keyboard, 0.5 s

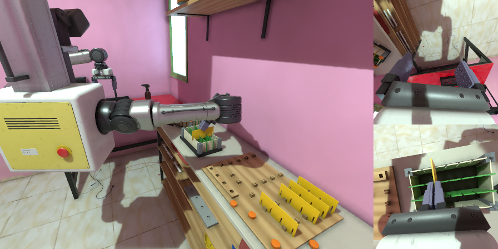R 87 431 900, -52 82 -25, -43 0 90, 2. L -470 220 1011, 0 100 0, -100 0 0, 94. Base. Camera 557, 0 41 91, 100 1 0

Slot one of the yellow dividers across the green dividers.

R> f12 x2
